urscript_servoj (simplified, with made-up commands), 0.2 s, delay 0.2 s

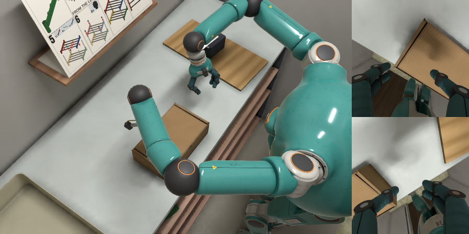R joints 116 54 -78 99 -67 96 22, 443 -103 148, -24 -5 -97, -63 -75 20, 48, tips 0 -33 145, 12 32 146, -12 32 146. L joints 119 62 -88 86 -68 99 -24, 509 210 148, -25 9 -96, 27 -95 -16, 82, tips 0 50 145, 12 -49 147, -12 -49 146. Torso joints 408. Base. Camera 229 743 1195, 21 -53 -82, -93 -37 0
right: servoj([2.0297, 0.9480, -1.3584, 1.7289, -1.1757, 1.6826, 0.3812])
right: rq_move(158)
right: set_thumb([0.000, -0.033, 0.145])
right: set_index([0.012, 0.032, 0.146])
right: set_middle([-0.012, 0.032, 0.146])
left: servoj([2.0792, 1.0752, -1.5332, 1.4999, -1.1881, 1.7236, -0.4157])
left: rq_move(89)
left: set_thumb([0.000, 0.050, 0.145])
left: set_index([0.012, -0.049, 0.147])
left: set_middle([-0.012, -0.049, 0.146])
set_torso([0.408])
set_base([0.000, 0.000, 0.0000])

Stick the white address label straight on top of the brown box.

right: servoj([2.0014, 1.0768, -1.3873, 1.6547, -1.2776, 1.7837, 0.0486])
right: rq_move(148)
right: set_thumb([0.000, -0.036, 0.146])
right: set_index([0.012, 0.034, 0.147])
right: set_middle([-0.012, 0.034, 0.146])
left: servoj([2.0727, 1.0723, -1.5351, 1.4972, -1.1896, 1.7207, -0.4179])
left: set_thumb([0.000, 0.051, 0.145])
left: set_middle([-0.012, -0.049, 0.147])
set_torso([0.409])
